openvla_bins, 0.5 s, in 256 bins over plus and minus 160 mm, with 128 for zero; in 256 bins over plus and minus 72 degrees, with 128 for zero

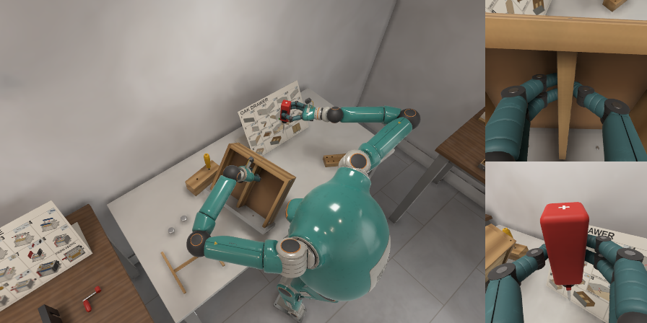R 211 -245 1512, -89 -14 43, 38 -75 54, 35, tips 0 -26 144, 12 26 146, -12 26 146. L 56 61 1457, 42 4 91, 77 50 -38, 8, tips 0 11 145, 12 -14 146, -12 -13 146. Base. Camera 1403, -2 -60 -80

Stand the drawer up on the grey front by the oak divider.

128 128 128 128 128 128 41 128 128 128 128 128 128 128 128 128 104 148 104 149 142 117 0 128 128 128 128 128 128 128 128 128 128 128 128
